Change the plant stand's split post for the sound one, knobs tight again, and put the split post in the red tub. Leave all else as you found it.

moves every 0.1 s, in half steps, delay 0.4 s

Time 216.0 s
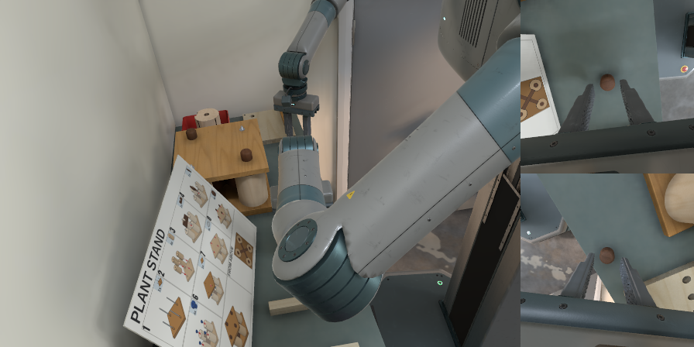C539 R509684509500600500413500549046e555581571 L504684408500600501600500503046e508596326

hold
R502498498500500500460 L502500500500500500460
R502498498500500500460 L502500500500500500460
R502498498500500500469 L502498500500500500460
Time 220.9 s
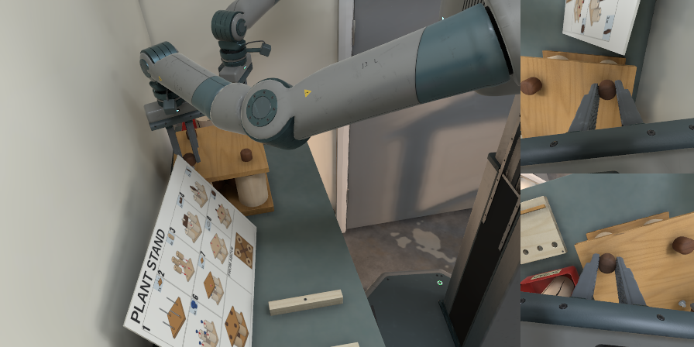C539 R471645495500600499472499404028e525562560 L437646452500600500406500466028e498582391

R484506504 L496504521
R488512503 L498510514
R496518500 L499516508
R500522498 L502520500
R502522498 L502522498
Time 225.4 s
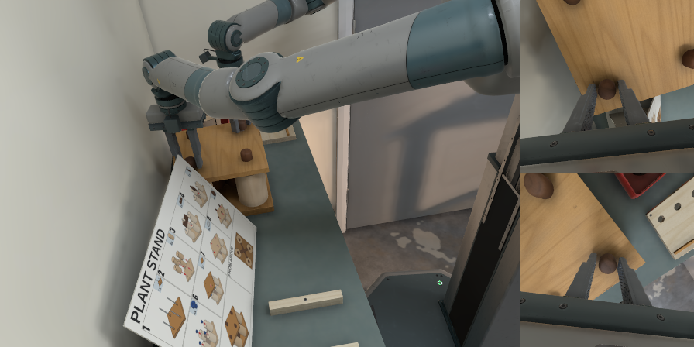C539 R468651496500600501549500587038e529580555 L436651455500600501599500512038e495573394

R502498498500350500500 L504498498500352500500
R502498498500350500500 L504498498500352500500
R502498498500350500500 L503498496500350500500
R502498498500352500500e488474501 L503498496500350500500e506502515
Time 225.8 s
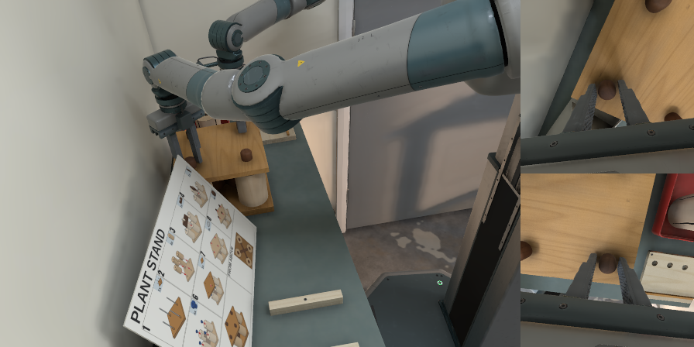C539 R468651496500600500469500595038e528576556 L436651456500600500558500582038e496574394

R502496498500352500500 L503498496500350500500
R502496498500352500500 L503498496500352500500
R502496498500350500500 L504498498500352500500
R504498498500350500500 L506496497500350500500
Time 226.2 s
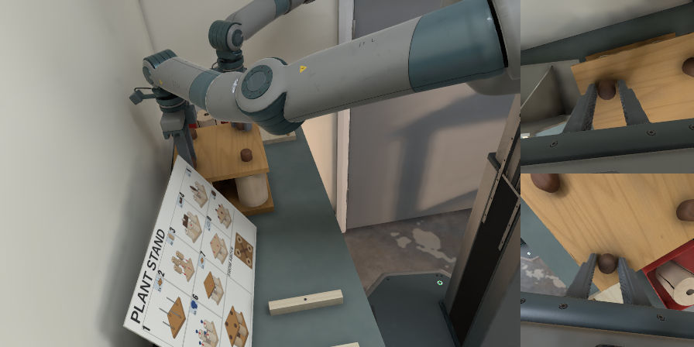C539 R468651496500600500409500541038e527572557 L436651456500600500478500598038e497576396

R502498500500350502500 L506496497500350502500
R504498500500350500500e490478499 L504496498500350502500e506502515
R502498498500366500462 L504498498500366500461
R502496498500444500500 L503498496500444500500
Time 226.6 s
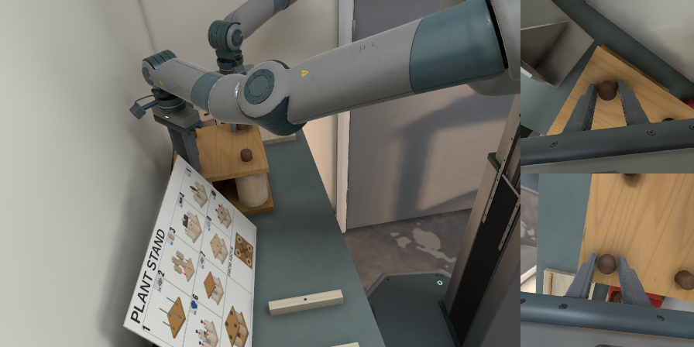C539 R468651496500600500408500460038e525568558 L436651455501600500414501550038e498577397

R502498498500534500500 L503498496500532500500
R502498498500604500500 L503498496500604500500
R502498498500636500500 L503498496500636500500
R502498498500646500500e504518498 L503498496500648500500
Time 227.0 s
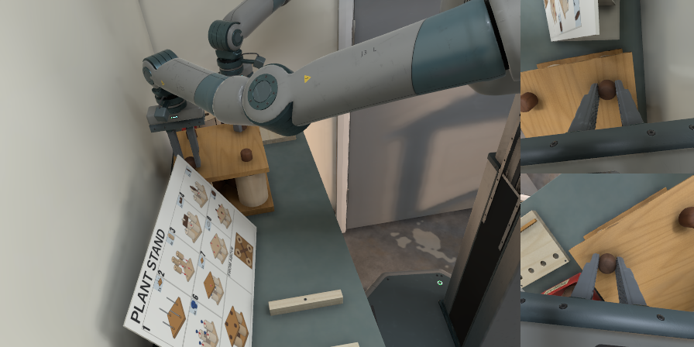C539 R468651496500600500457500410029e524565558 L436651456500600500402500481029e499579398

R502498498500648500500 L503498496500650500500e490480499
R502498498500650500500 L503498496500650500500
R502498498500650500500 L504498498500648500500
R502498498500650500500 L504498498500648500500
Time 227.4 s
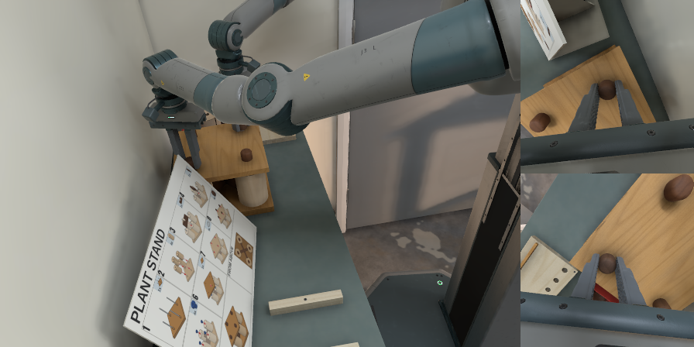C539 R468651496500600500412500453029e525568558 L436651456500600500409500543029e498578397

R502498498500650500500 L504498498500650500500
R502498498500650500500 L504498498500650500500
R502498498500650500500e503522492 L504498498500650500500
R502498498500650500500 L504498498500650500500
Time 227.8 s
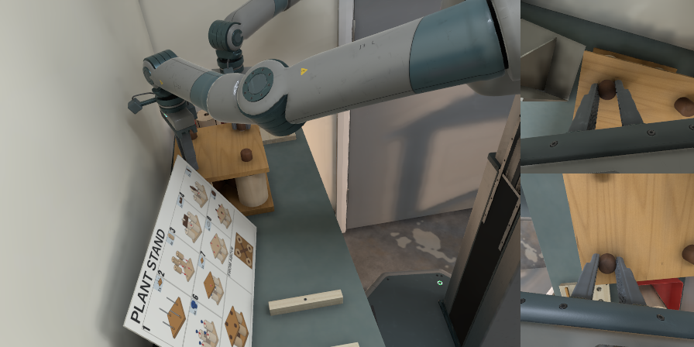C539 R468651496500600500406500533029e526571557 L436651456500600500470500595029e497576395

R502498498500648500500 L504498498500650500500e495480507
R502498498500648500500 L504498498500650500500
R502498498500650500500 L504498498500648500500
R502498498500650500500 L504498498500648500500
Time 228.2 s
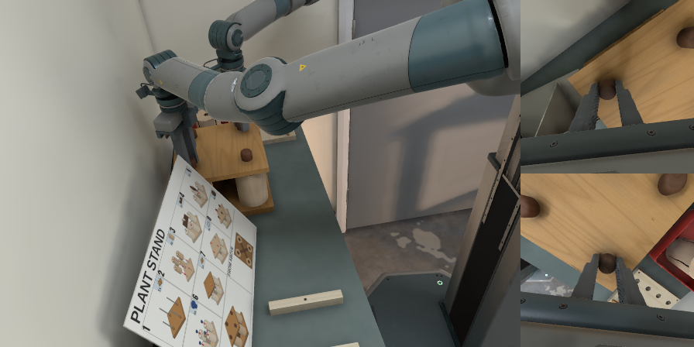C539 R468651496500600500461500592029e528575557 L436651455500600500551500586029e496575395

R502498498500650500500 L504498498500650500500
R502498498500650500500e505526487 L504498498500650500500
R502498498500642500500 L504498498500642500500
R502498498500604500500 L504498498500604500500
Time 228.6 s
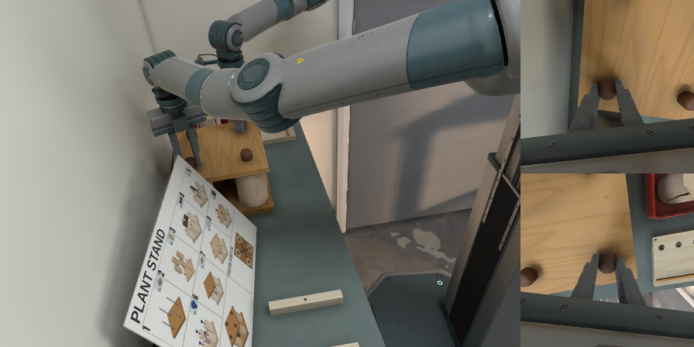C539 R468651496500600500542500591029e529579556 L436651455500600500598500521029e495573394

hold
hold
L504498498500506500500
hold
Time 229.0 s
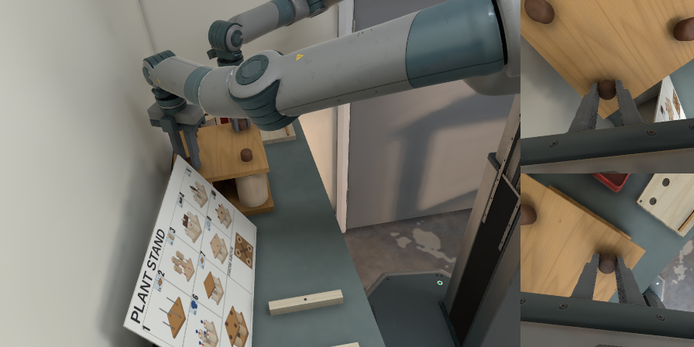C539 R468652496500600500593500536029e531583554 L436651455500600500584500446029e495572394

hold
hold
R502498498500454500510 L504498498500454500510
R502498498500408500509 L504498498500408500509e503498512
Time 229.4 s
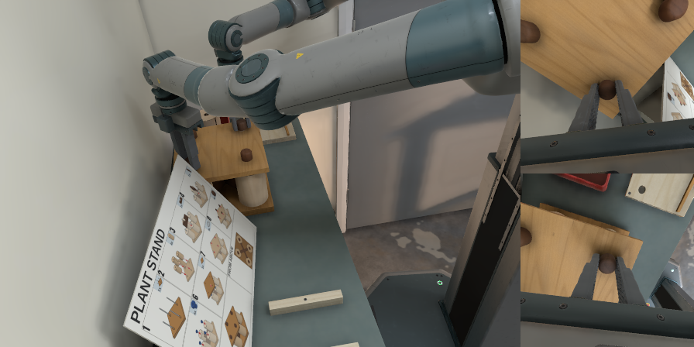C539 R468652496500600500596500527029e531584554 L436652455500600500579500438029e495571394

R502498498500370500500 L504498498500368500500
R502498498500356500500 L504496498500356500500
R502498498500352500500 L504496498500352500500
R502496498500350500500e485466506 L506496497500352500500
R504496498500350500500 L505498495500350500500
